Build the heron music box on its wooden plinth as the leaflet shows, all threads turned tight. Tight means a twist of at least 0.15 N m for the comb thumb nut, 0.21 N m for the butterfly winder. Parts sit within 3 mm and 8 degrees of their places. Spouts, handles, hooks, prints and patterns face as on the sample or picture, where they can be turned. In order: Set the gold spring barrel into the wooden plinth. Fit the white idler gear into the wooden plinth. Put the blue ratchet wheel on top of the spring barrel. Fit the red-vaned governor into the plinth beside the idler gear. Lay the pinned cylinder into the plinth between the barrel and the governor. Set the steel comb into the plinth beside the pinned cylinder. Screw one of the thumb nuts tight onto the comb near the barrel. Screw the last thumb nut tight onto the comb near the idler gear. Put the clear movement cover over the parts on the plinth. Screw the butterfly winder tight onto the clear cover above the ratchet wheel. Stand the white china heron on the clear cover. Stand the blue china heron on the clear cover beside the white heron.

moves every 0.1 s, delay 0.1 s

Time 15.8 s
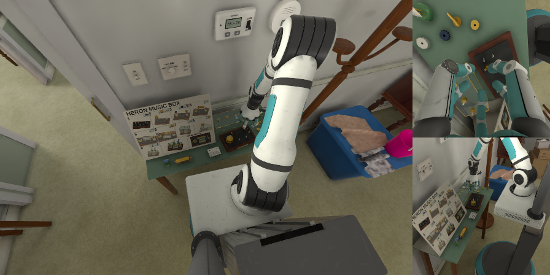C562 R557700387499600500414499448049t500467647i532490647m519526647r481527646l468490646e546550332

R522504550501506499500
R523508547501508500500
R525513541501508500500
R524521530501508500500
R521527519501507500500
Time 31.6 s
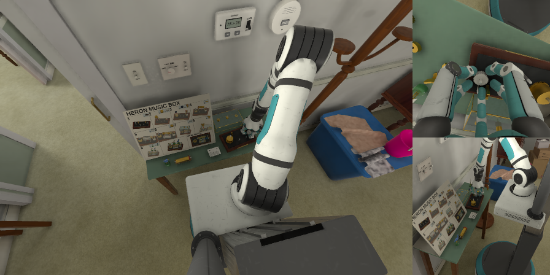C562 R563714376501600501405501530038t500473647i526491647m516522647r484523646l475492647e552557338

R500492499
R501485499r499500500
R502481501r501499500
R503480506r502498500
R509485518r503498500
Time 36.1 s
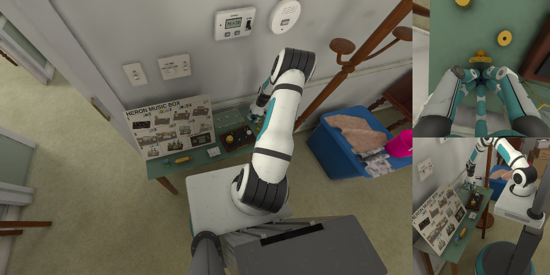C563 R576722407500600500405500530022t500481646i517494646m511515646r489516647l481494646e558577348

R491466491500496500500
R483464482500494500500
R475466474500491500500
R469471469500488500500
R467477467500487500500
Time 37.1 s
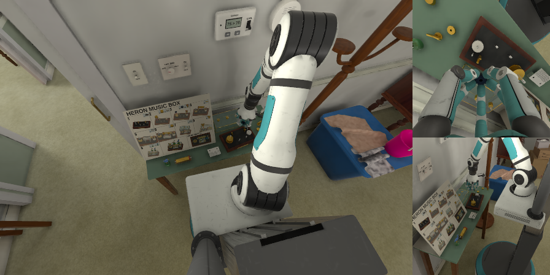C562 R549696379500600500400500493022t500481646i517494646m511515646r489516647l481494646e543546329

R465492465500487500500
R469495469499488501500
R476498475499490501500
R485503484500494500500
R493506491500497500500
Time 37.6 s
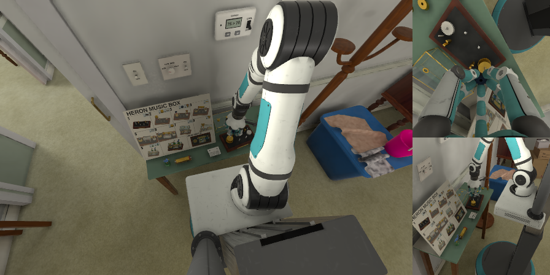C562 R533693364500600500404501471022t500481646i517494646m511515646r489516647l481494646e534539320

R498506496m494494496r505492496
R500505499
Rm498496498r503496498
Rt500501500m499498499
Rt500497503i503499503m502503503r499503503l496499503
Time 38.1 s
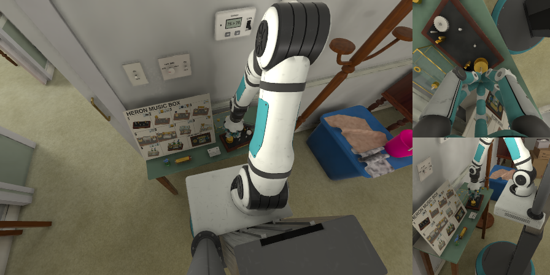C562 R531696362501600500405500470008t500487644i511496643m507510643r493509643l488496643e532540322

Rt500500503i501500503m501501503r500501503l498500504
Rt500501502
Rt500504500i497501501m499498501r502497501l502501501
Rt500505500i496501500m498497500r503496500l505502500
Rt500505500i495501500m497496500r503496500l505502500
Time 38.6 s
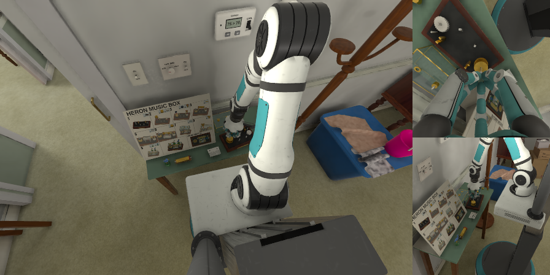C562 R531696362500600500405500470009t500488647i512496647m508511647r493510647l486496647e533540322

Rt500505500i494502500m497496500r504494501l505502500
Rt500506499i493502501m496495499r505494501l507502499
Rt500506499i492502501m495493501l509503501
Rt500505498i491502498m494492499r505493497l509503499
Rt500508496i488503495m494491494r507490495l510503493
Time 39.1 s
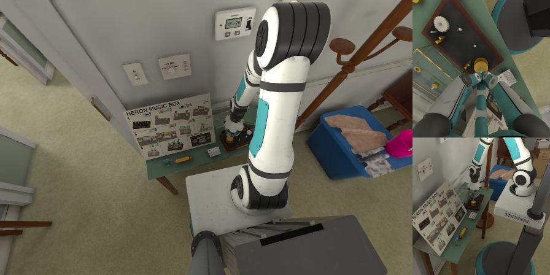C562 R531696362500600500405500470005t500490649i510497651m507510650r494508651l489496650e533540322

Ri488504495l510503492
Rt500508496m494492493
Rm495492494r506491495l509503494
Rm494492494
Rt500507496
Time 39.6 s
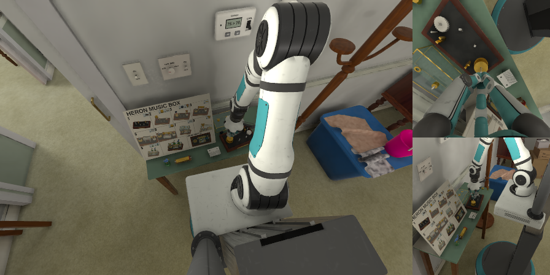C562 R531696362500600500405500470003t500491648i509498651m507509649r496506651l489496649e533540322

Ri490504495r506492495
Rl509504494
Rt500506496m493491494
Rm493491495r507492495l508503495
R501497499t500505497i491504496m493492495l507503495
R501492500t500499498i498502498m497497496r502498498l501501497
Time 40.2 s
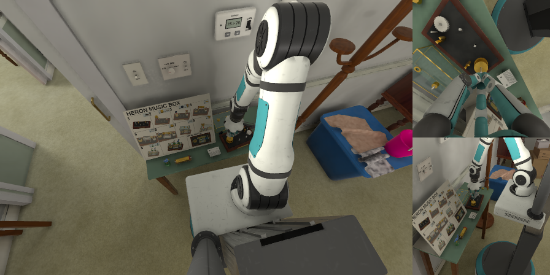C562 R531696362500600500405500470002t500491648i509498651m507510649r496506650l489496649e533540322

R500487504t500489499i509498498m503504497r495507498l492498498
R500487516t500485499i518496499m506508498r490515499l488497499
R499490528i514497496r492512496l489497499
R499496540500499500500i510497497r494509498l493498500
R498501548t500498500i503498498m502503500
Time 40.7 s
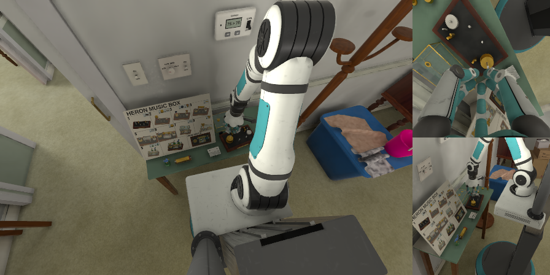C562 R531691369500600500405500470024t500478647i520496649m511516647r490515648l479494647e533539320

R498505550
R499507547500499501500t500501500i500499500l501500500
R499508540
R500509531i499499500
R500510518
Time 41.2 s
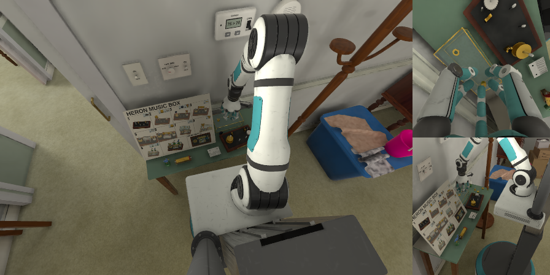C563 R530694394500600499405500468030t500476647i523494647m513518647r487519647l477493646e532550333

R500510508t500501500l501500500
R500507502
R500504500
hold
hold
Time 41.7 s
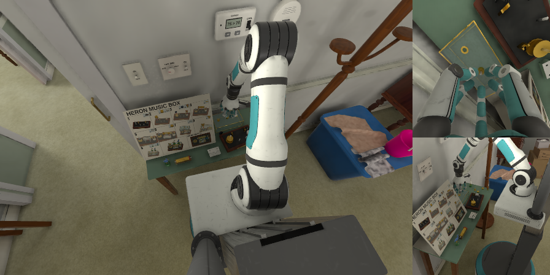C562 R529699399500600500405500468029t500478646i522493647m513518647r487519647l478493646e532555338

hold
R501507499
R501515499
R501517499
R501515499
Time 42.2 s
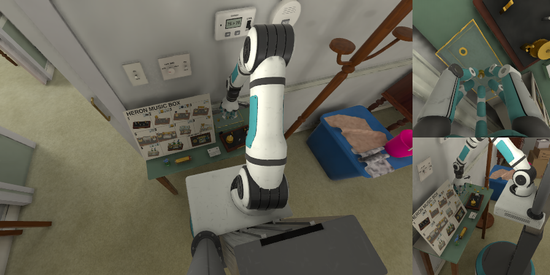C562 R529703400500600500405500468029t500478646i522493647m513518647r487519647l478493646e532557340

R501510499
R500506499
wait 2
Rt500501500i498500500m499498500r501498500l501500500
Rt500505500i495501500m497495500r503496500l504501500
Rr503496500
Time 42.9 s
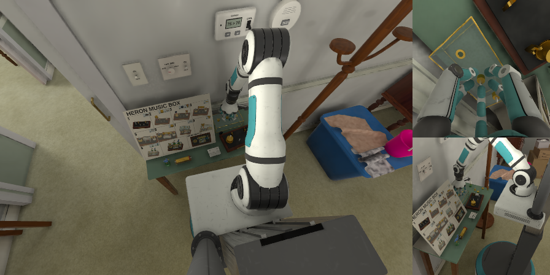C562 R529707399500600500405500468029t500478646i522493647m513518647r487518647l478493646e532560342

Rt500505500i494502500m497495500r503495500l505501500
Rt500505500i494502500m496495500r503495500l505501500
Rt500505500i494502500m496495500r503495500l505502500
Rt500505500i494502499m496495499r501499499l505502500
Rt500500499i494502499m499499499l501501500
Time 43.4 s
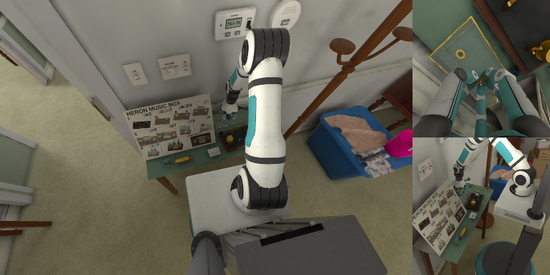C562 R529707399500600500405500468014t500485647i514495647m509512648r491513648l484495647e532560342

Rt500504498i494502497m495494496r505494496l506502497
Rt500509495i488504492m491488491r509487492l513504492
Rt500514492i482506487m487482486r513482487l520506487
Ri481506487m487482486r513482487l520507487
Rt500513492
Rr512483488
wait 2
R501493499
R502486499
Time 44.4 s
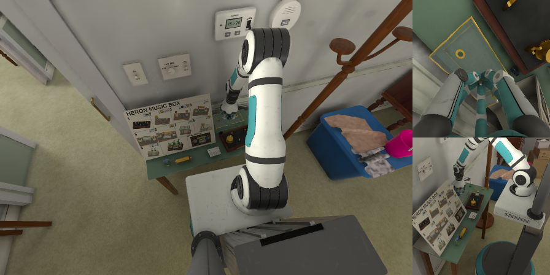C562 R529707399500600500405500468009t500488646i511496646m507510647r492511647l487495646e532560342

R508484499500501500500t500508496i486504491m491488491r509488491l513505492
R515483500500502500500t500508495i485505490m491487490r509487490l514506490
R525480501500504500500t500509495i484505489m490486489r510487489l515506490
R534479503500506500500t500509494l515506489
R538483510500506500500
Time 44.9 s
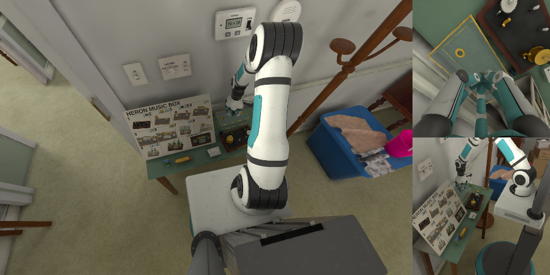C563 R537698400500600500404500473003t500491644i509497645m505508645r494508645l490496645e535555338

R537488518500505500500
R534496522500500500500
R530504521500496500500
R522515515500495500500
R513523508500496500500
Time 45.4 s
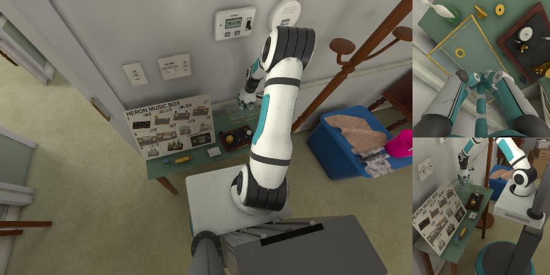C563 R555697410499600499403499474003t500491644i509497645m505508645r494508645l489496645e544559340

R505522502
R501516500
R500509499
R499505498
Rr510487489
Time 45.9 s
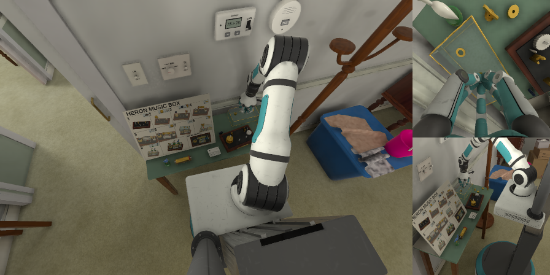C563 R557706411499600499404499472003t500490644i509497645m505507645r494508645l489495645e547567345

hold
R500502498
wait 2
R500501498t500504497i490503493m495492493r506492493l509504493
R500499498t500494500i502499498m502502498r499503498l498501498
Rt500488502i511496501m508510501r493510501l490498501
R500498499t500487502i513496502m509512502r492511502l489498502
R500497499t500492502
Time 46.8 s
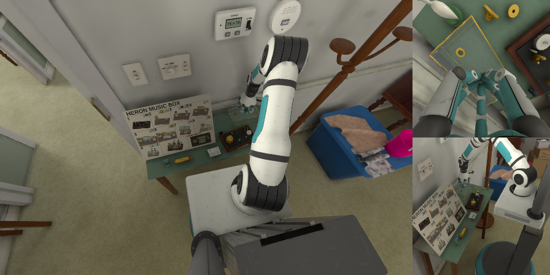C563 R557706411499600499404499472015t500482645i514495645m508512644r491512644l485495644e547567345

R500497499i505498502m503505502r497504502
Ri501499501m501501501
hold
R500499499
Ri500500499
R500498499
R500496499
R500494499
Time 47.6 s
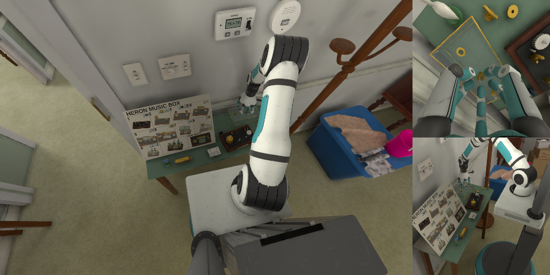C563 R557705411499600499404499472030t500477647i521493646m513518647r486519647l478493646e547566345

R500492498
R500491497
R500491494499498499500
R500491490498497498500
R498492485497496498500
